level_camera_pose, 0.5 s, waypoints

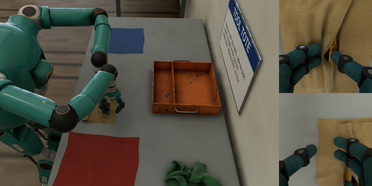R -129 974 844, -1 100 0, -100 -1 4, 26, tips 0 -22 145, 12 21 147, -12 21 147. L -186 989 948, -4 100 -1, 100 4 -4, 14, tips 0 16 146, 12 -15 146, -12 -15 146. Base. Camera 1022, 0 71 70, 100 0 0
R468744461499600500400499504026t500500500i500500500m500500500 L453747487496600499600504496014t500500500i500500500m500500500 B500500500

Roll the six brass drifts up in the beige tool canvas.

L453747487496600499600504496000t500492500i500507500m500506500
